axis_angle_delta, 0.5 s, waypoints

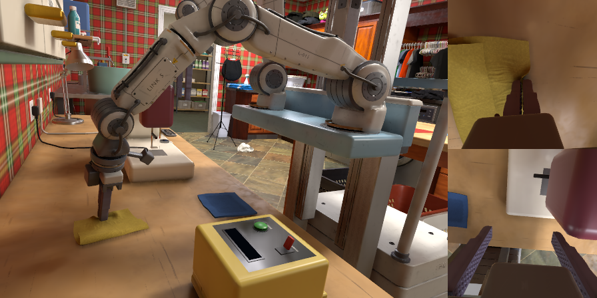R 560 -238 275, 0 0 -100, 0 -100 0, 80. L 815 16 16, 7 -30 -95, 22 -93 31, 2. Camera 842 669 344, -43 -87 -24, -90 42 8

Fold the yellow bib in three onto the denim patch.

right position: 0.0 0.0 0.0
left position: -0.6 2.1 2.8; rotation: 0.79 0.57 -0.23 0.8; gripper: 0.0
